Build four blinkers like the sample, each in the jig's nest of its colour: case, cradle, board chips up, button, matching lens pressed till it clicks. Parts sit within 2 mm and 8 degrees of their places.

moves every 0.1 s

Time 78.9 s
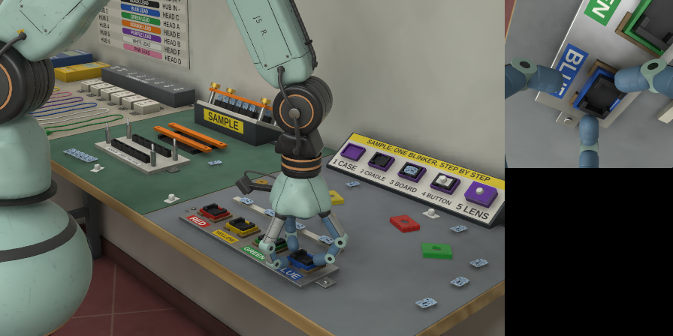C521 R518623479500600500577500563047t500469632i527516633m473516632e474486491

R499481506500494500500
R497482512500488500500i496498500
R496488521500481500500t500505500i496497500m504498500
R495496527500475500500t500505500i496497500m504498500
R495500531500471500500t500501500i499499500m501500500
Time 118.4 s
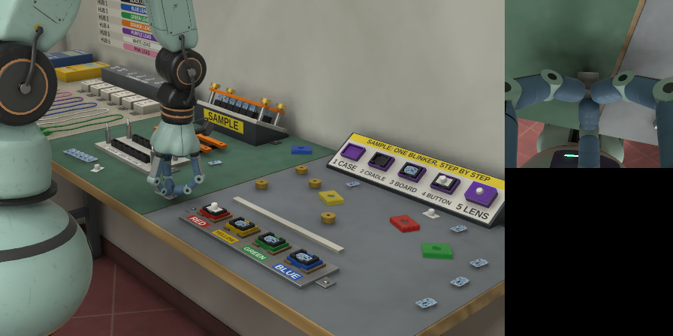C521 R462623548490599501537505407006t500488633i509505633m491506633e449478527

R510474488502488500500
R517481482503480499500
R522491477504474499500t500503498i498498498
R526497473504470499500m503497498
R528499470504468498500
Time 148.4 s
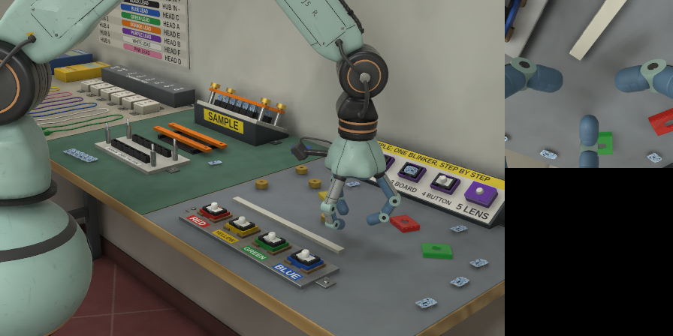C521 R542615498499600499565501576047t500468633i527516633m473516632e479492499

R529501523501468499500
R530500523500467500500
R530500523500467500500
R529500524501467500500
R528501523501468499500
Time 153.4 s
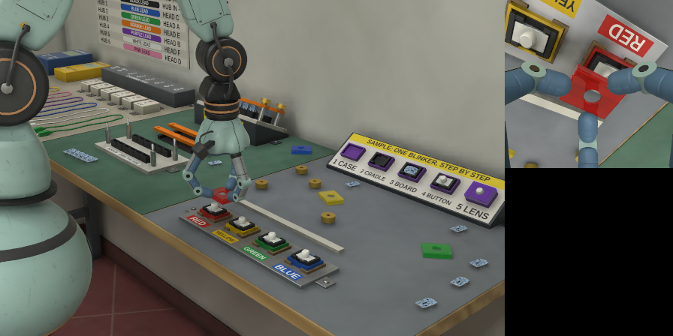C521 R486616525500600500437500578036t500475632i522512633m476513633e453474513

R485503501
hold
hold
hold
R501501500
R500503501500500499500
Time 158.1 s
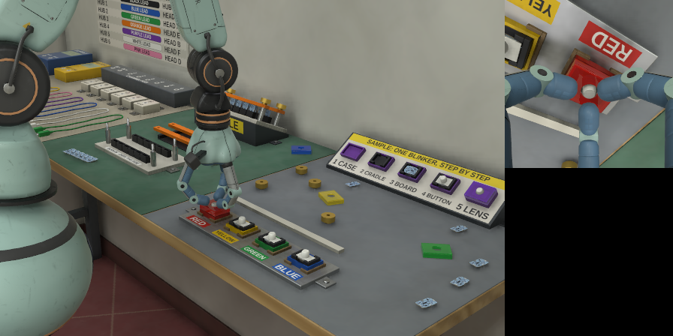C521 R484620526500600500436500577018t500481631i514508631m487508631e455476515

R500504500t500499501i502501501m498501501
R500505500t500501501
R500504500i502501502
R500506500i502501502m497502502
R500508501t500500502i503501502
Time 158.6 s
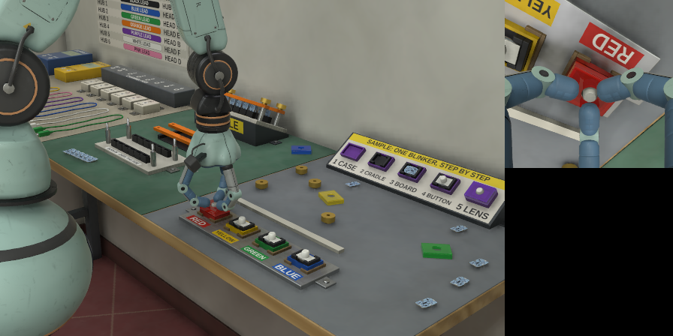C521 R484622526500600500436500577017t500482631i514508631m487508630e456477516

R500509501i503501503m496502503
R500509501t500500503
Rt500499503i503501503m497501503
Rt500501501i499499501m500499501
Ri499499500m501498500
hold
R500502501
R499491501i499499501
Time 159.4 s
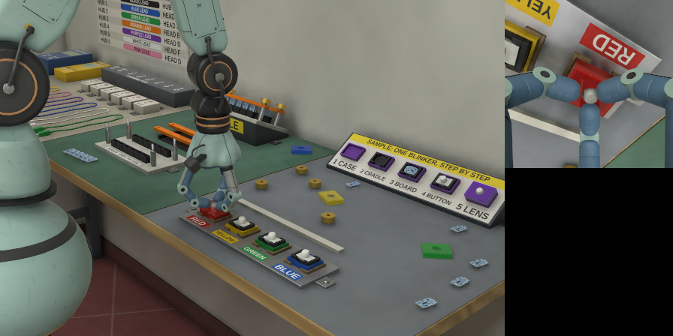C521 R484622526500600500436500577015t500483630i513508630m487508630e456477516

R505483503500501500500t500499501i501500501m499500501
R514482506500503500500t500493501i506503502m493504502
R527489510500506500500t500487502i512507502m487508502
R540495515500508500500t500487502i513507502m487508502
R549499519500509500500t500491501
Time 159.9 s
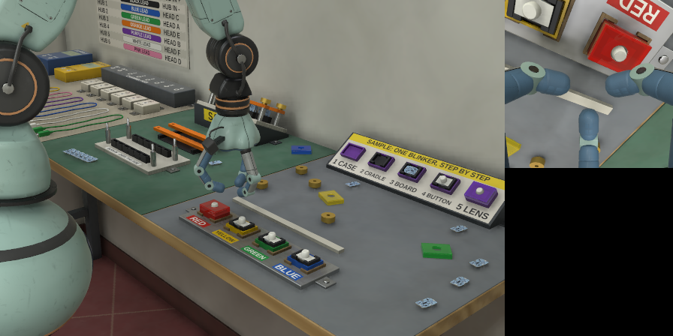C521 R495615530500600500442500582037t500472633i522513633m477513632e455476515

R554500521500510500500t500496499i505503500
R555500522500511500500m498501500
R557501522501511500500
R555502521501511499500
R552504520500510499500
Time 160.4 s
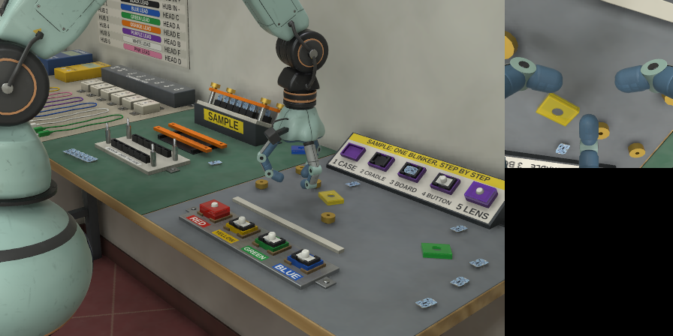C521 R524616542499600500460500592047t500468632i527516633m473516633e470489520

R543507518500508499500
R532510513500507499500
R521508508
R509504503501502499500
hold
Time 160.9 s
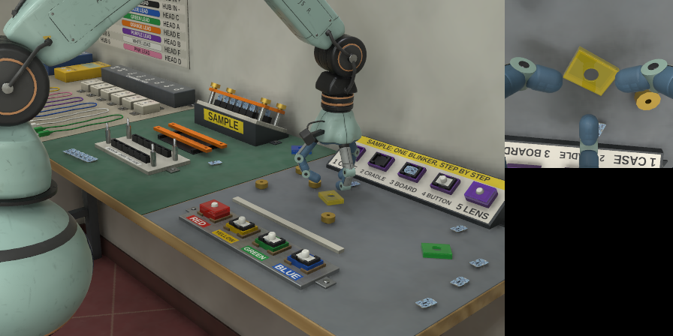C521 R540619548500600500470500595047t500468632i527516633m473516633e478500523

hold
hold
R499508499
R499516497500501500500
R500517497
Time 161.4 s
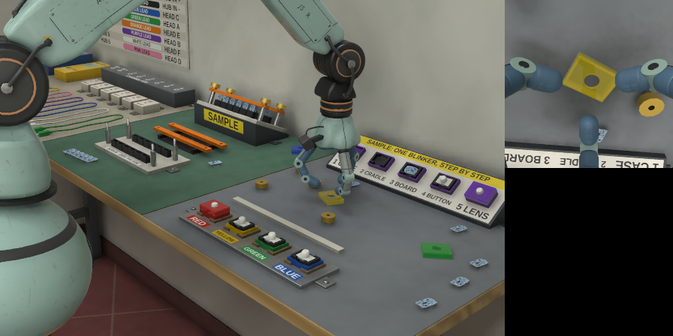C521 R539622547500600500470500595047t500468632i527516633m473516633e479501523

R500514499
R499509501
R499505501t500505500i495497500m505497500
Rt500500501i499499500m501499500
R501501499t500502499i496498498m504498498
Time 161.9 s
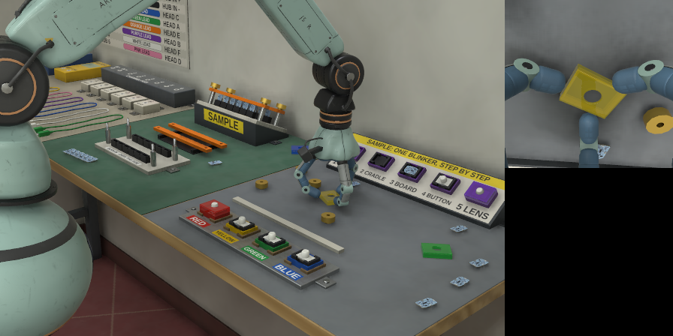C521 R539627547500600500471500596042t500471632i525514633m475514633e481504524

R501500499t500506500i496498500m505497500
Rt500509500m504498500
Rt500505501i501500501m499500501
Rt500498500i499500500m501500500
R500500500t500499499i496498498m504498498
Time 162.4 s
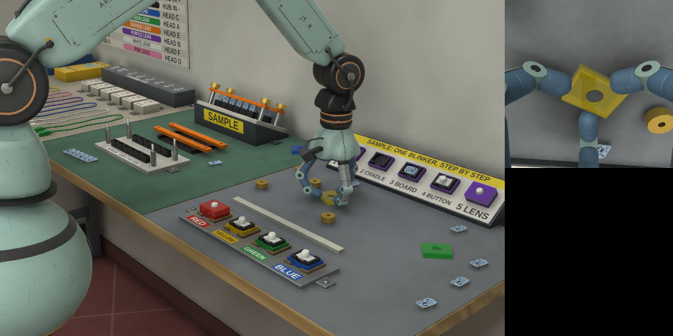C521 R539627547500600500471500596037t500475633i524514633m477513633e481504523

R500493500t500500498m506497497
R498485499m505498498
R492477494500498500500
R484474487500495500500t500501500
R474480478500492500500
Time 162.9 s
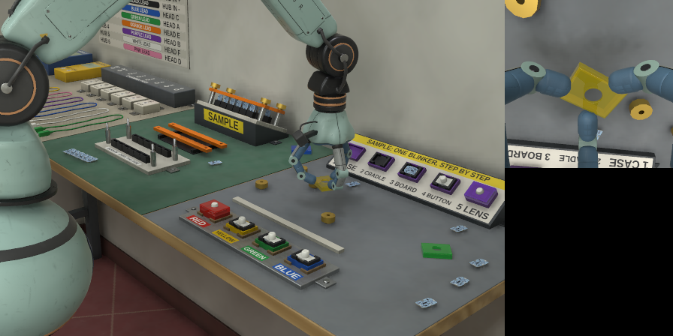C521 R535617543501600500466500594035t500475631i524512633m477512633e476496521

R467490471500490501500
R462495466499489501500
R458497464499488500500
R457499463500488500500
R457500464500488501500
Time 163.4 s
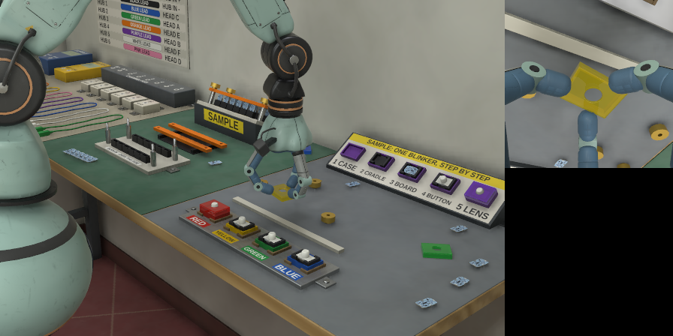C521 R513615524501600501446500584035t500475632i524512633m477512633e465482513

R460501466499489501500
R464502469499490501500i495499498
R471503475500491501500
R479504482500494500500
R489503491499497500500
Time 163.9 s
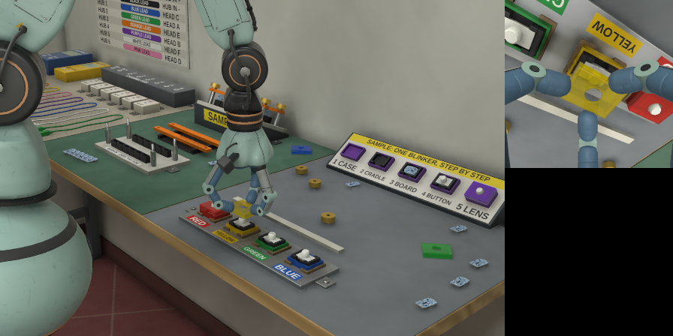C521 R497616510500600500434500575035t500475632i524512633m477512633e458476507

hold
hold
hold
hold
R500503500
R500505500499500499500
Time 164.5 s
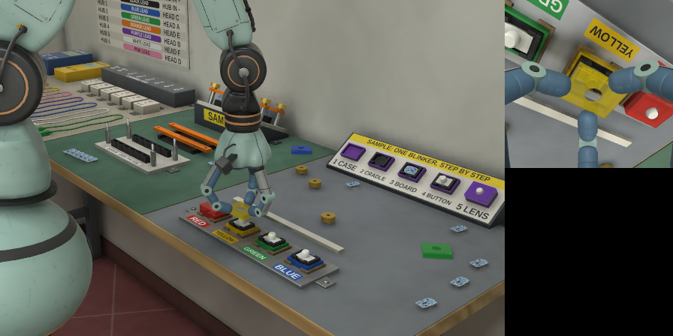C521 R497617510500600500434500575035t500475632i524512633m477512633e458476507

R501506501498500499500
R500506501
R500506500499500499500
R500505500499500499500
R500505500
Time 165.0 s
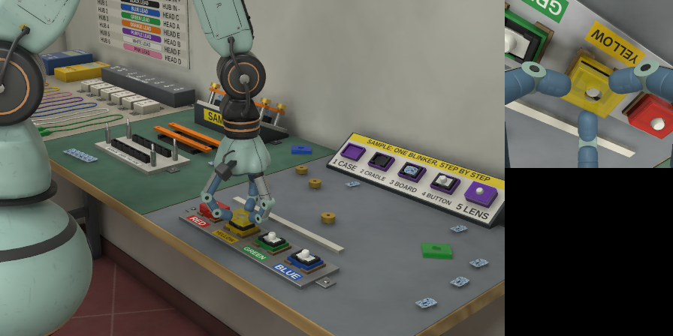C521 R497620510502600497434503575035t500475632i524512633m477512633e460478508

R500505500499500500500
R500504500
hold
R500501500
R500501500
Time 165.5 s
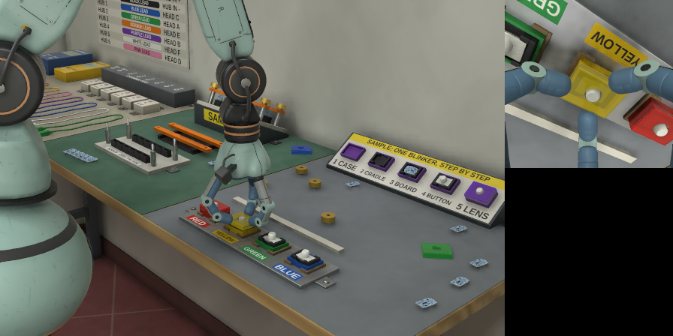C521 R497622510502600496434504575035t500475632i524512633m477512633e462479509

R500501500
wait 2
Ri497499499m503499499
Ri499500500m501500500
Rt500498500i501501500m499501500
Rt500496500i503502500m497502500
hold
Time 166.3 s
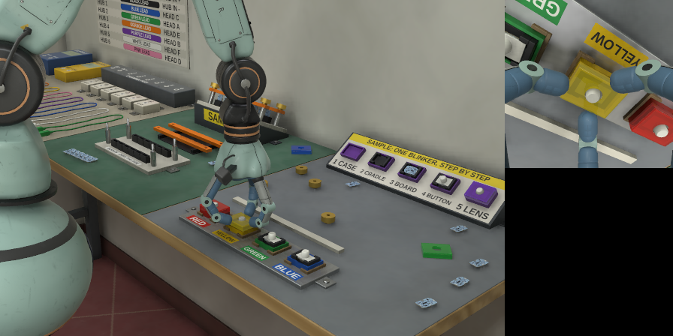C521 R497622510502600496434504575040t500473632i525514633m476513633e462479509

Ri502501500
Ri500501500m499501500
Rt500499501
Rm500501500
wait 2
R500497499502500501500
R500495500504500502500t500501500i499500500m501500500
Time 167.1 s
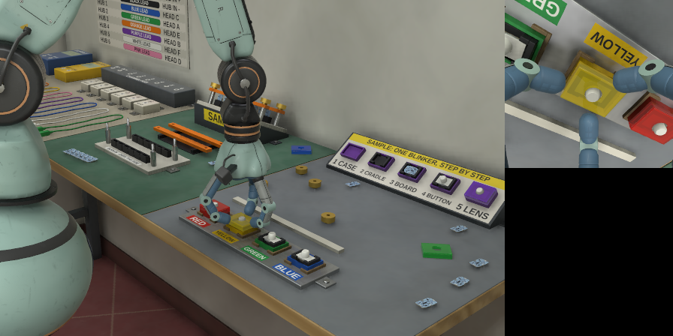C521 R497621510501600498434502575043t500471633i526515633m475515633e462479509

R499496501t500503499i496498498m504498498
R498499502t500501500i499500500m501500500
R498500502t500502499i497498498m503498498
Rt500500501i500500501m499500501
hold
Rt500504501i496498501m503498501
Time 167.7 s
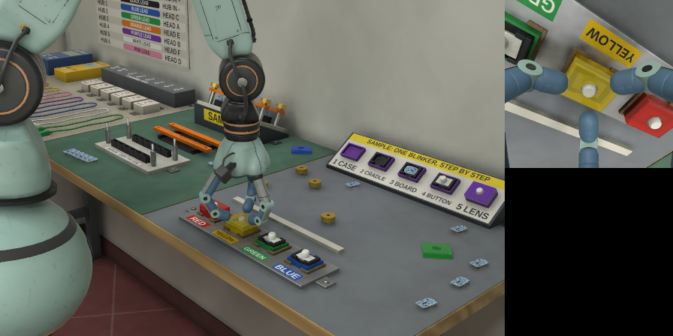C521 R496620511500600500434500575039t500473633i524514633m476513633e461478508

Rt500505500m504498500
Ri495497500m505498500
Rt500504500i495497500m505498500
Rt500503500i496497500m504497500
Rt500503500m503498500
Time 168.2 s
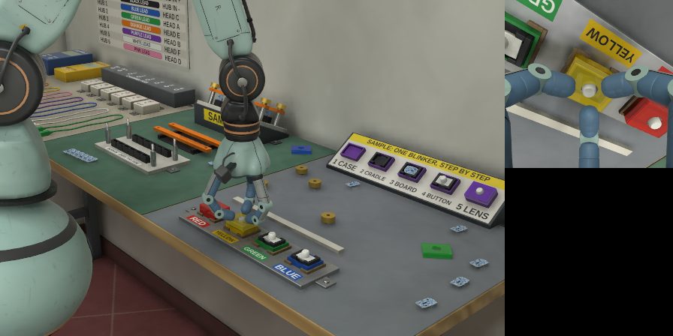C521 R496620511500600500434500575024t500479633i517510633m483510633e461478508

Rt500499499i498499499m501499499
Rt500502498i496498497m504498497
Rt500500499i498499499m502499499
R500501500t500503499i497498498m503498498
R500503500m502499500
R500504500t500499501i502501501m498501501
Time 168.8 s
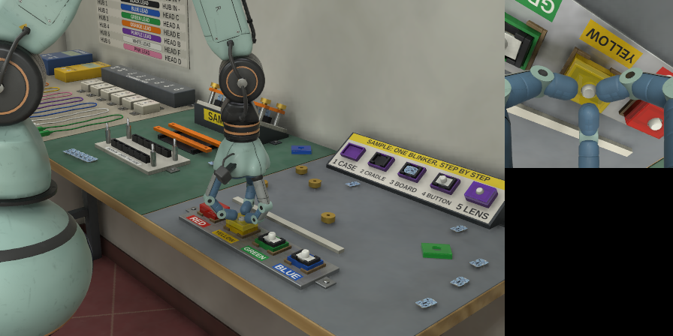C521 R496621511500600500434500575016t500482631i513507631m487508631e462478508

R500505500t500500501m498501502
R500505500
R500506500t500500502i503502502m497501502
R500508500t500499503i503502503m497502503
R499510500t500499503m496502503
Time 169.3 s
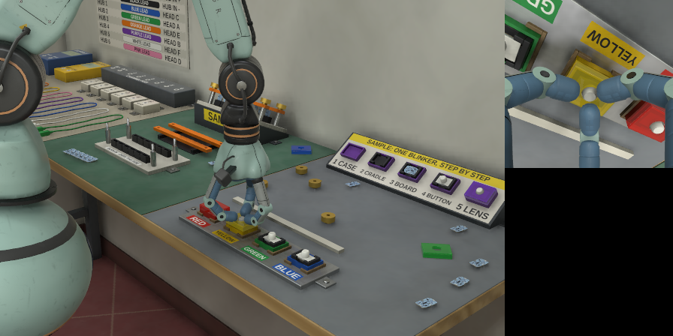C521 R496622511501600500434501575017t500483631i514508630m487509630e462479508

Rm497501503
Rt500500501i499499501m500499501
Rm501499501
hold
R500506501t500501501m501499501
R500497500
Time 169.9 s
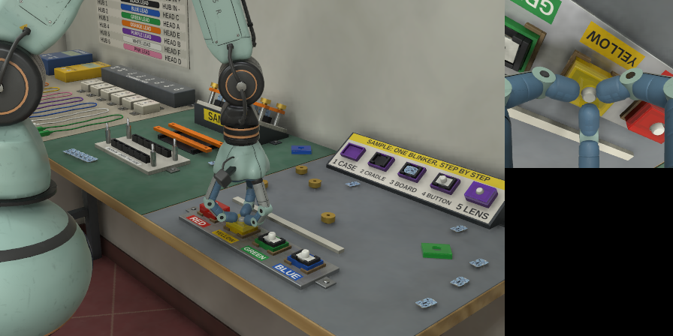C521 R496622511500600500434500575016t500483630i513508630m487508630e463479508

R501487500
R506482499500506500500t500497501i503502501m497502501
R513484497500513500500t500490501i510506501m490506501
R523491495500520500500t500486502i514508502m486508502
R531497494500526500500t500488501
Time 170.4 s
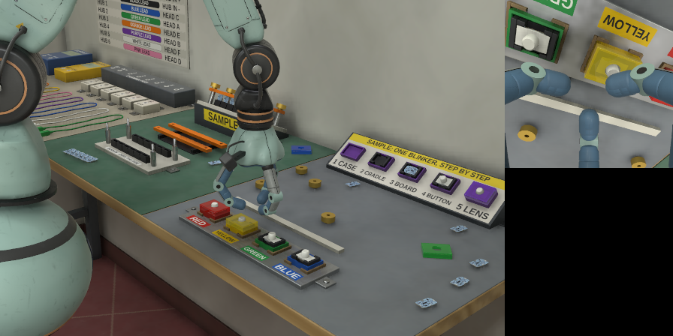C521 R504615509500600500452500588037t500473633i523513632m477513632e459477506

R536500493500530500500
R538500492500533500500
R538501491500534500500
R539501491500534500500
R539500492500534499500
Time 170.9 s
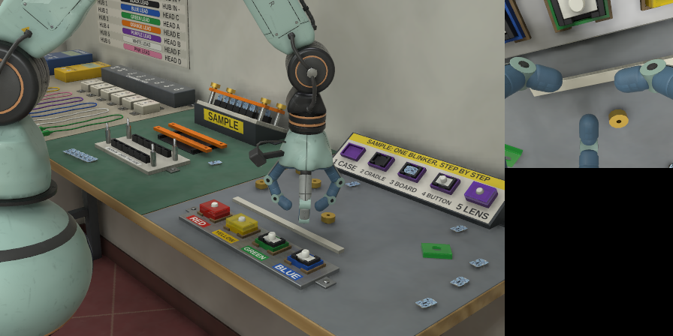C521 R524615505499600500512500599047t500468633i527516633m473516633e470484504

R539500492500534499500
R539500492500534499500
R539500492500534500500
R539500492499534500500
R539500492499534499500
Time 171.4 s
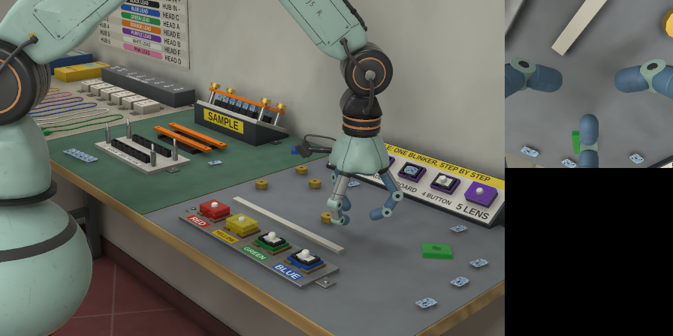C521 R545615500499600500569501572047t500468633i527516633m473516633e480493501

R539500492500534499500
R539501492500534499500
R538501492500534499500
R538501492500534499500
R536503492500532499500
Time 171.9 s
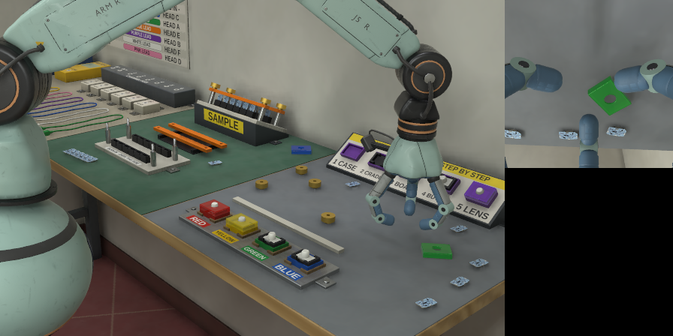C521 R566616496500600500599500517047t500468633i527516633m473516633e490507497

R533505493500529499500
R526508494500523499500
R518510496500516500500
R509507498500508500500
hold
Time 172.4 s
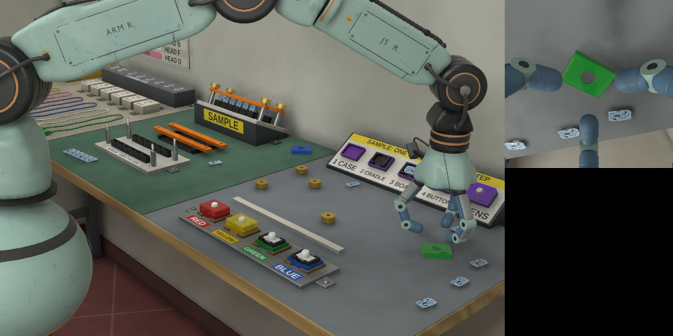C521 R576619494499600500599501486047t500468633i527516633m473516633e497521495

R500500500500500499500
hold
R500501500
R498508499
R496515499
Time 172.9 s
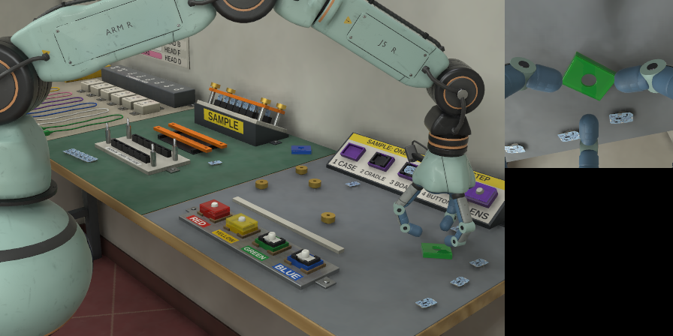C521 R576621494500600500599500486047t500468633i527516633m473516633e497521495

R497516499
R499514500
R500509500
R501505500t500505500i495497500m505497500
R500502500t500511500
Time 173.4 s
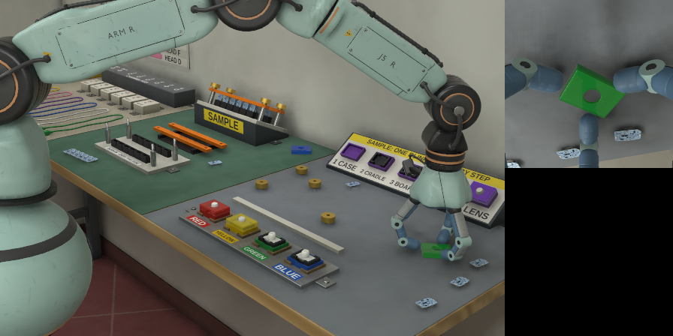C521 R575627493500600500599500486042t500471633i525514633m475514633e498524495

hold
Rt500505500i495497500m505497500
Rt500499499i497498498m503498498
Rt500499498i495497497m505497497
Rt500500498
R500499500i495499498m505499498
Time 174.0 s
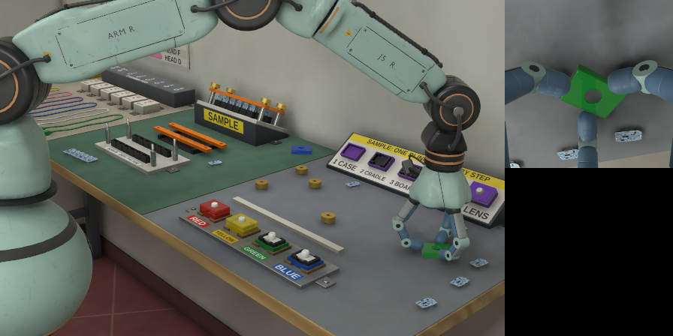C521 R575627493500600500599500486035t500475632i523512633m477512633e498524495

R500493500
R499485500500499500500t500501500
R494477500500494500500
R488473500500488500500
R481479500500480500500
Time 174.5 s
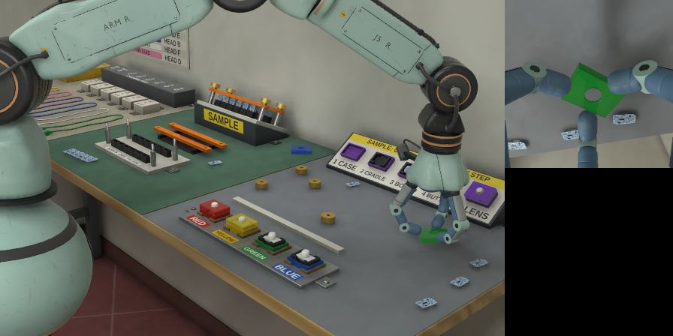C521 R572618494500600500600500495035t500476632i523512633m477512633e495516495

R476489501500474500500i496499498m504499498
R471496501500470501500
R470498501500468501500
R481499501500480501500
hold
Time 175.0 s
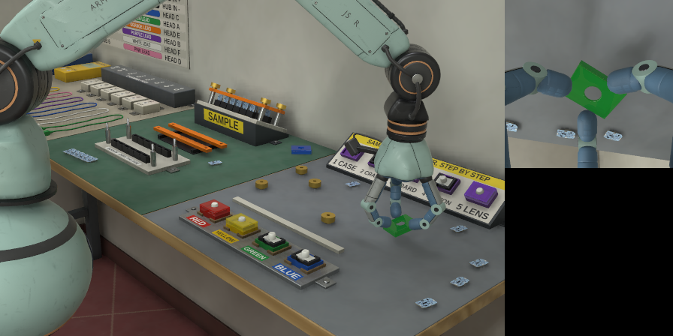C521 R559615494500600500591500542035t500476632i523512633m477512633e487503496

R500501500500499500500
hold
hold
hold
R495499500500494500500
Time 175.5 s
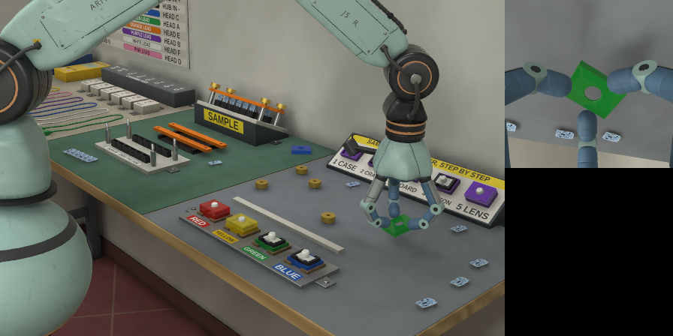C521 R559615494500600500590500544035t500476632i523512633m477512633e487503497

R488498500500488500500
R481498501500481500500
R476499501500475500500
R472499501500471500500
R470499500500469500500
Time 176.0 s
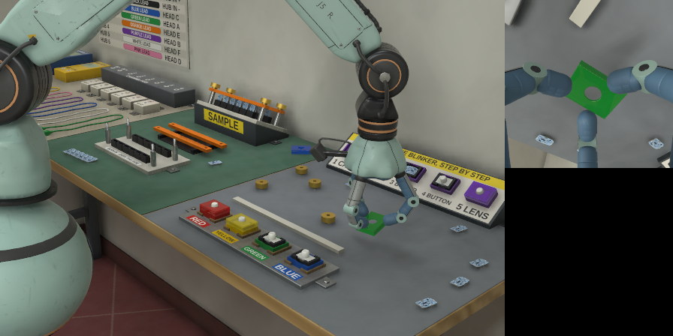C521 R547614494501600500563499577035t500476632i523512633m477512633e482495497

R470500500500468501500
R470500501500467501500
R470500501500468500500
R469500501500468500500
R470500501499468501500
